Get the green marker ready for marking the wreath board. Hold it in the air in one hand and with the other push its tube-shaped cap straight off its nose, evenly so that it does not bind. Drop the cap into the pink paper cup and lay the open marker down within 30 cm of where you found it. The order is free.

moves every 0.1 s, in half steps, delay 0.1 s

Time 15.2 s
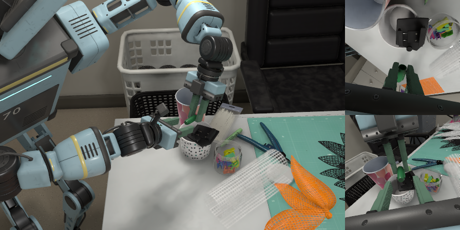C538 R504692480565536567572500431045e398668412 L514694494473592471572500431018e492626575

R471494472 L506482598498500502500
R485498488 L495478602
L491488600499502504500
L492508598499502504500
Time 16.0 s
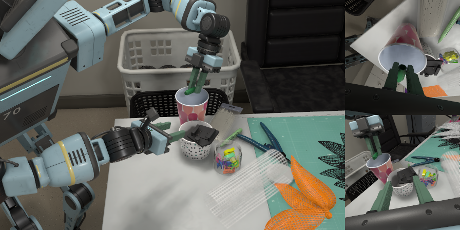C538 R500691477564536568572500431045e394667407 L514696529471591469572500431018e483648607

L501504504500500500500
L500500500
hold
L500506498
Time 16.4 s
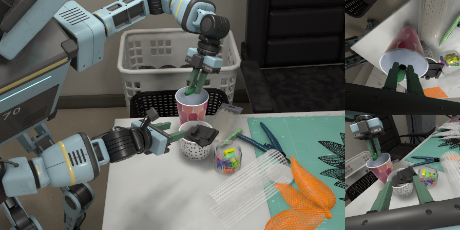C538 R500691476564536568572500431045e394667407 L514696530471591469572500431018e483649608

L500516500
L500524500
L500524500
L500518500500500500518
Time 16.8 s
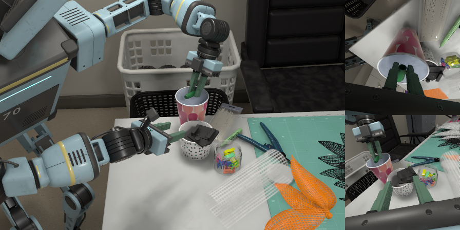C538 R500691476564536568572500431045e394667407 L514701530471591469572500431018e483650608

hold
L500502500
hold
L500490500
